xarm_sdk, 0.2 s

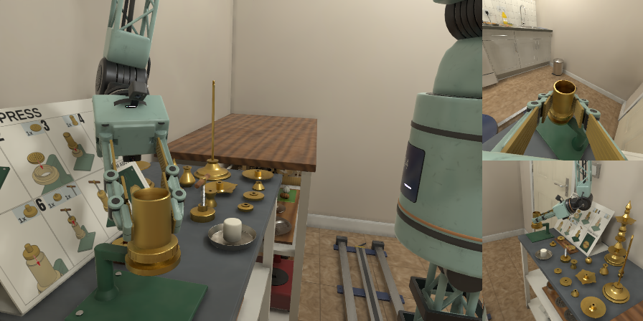R 572 407 142, -53 69 -50, 79 61 0, 51. Camera 361 801 344, 20 -94 -26, -98 -22 3
arm.set_servo_cartesian([571.7, 407.2, 141.5, 179.9, -60.1, 127.7])
arm.set_gripper_position(244)

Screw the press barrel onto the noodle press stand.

arm.set_servo_cartesian([571.7, 407.2, 141.5, 179.9, -60.1, 128.2])
arm.set_gripper_position(313)
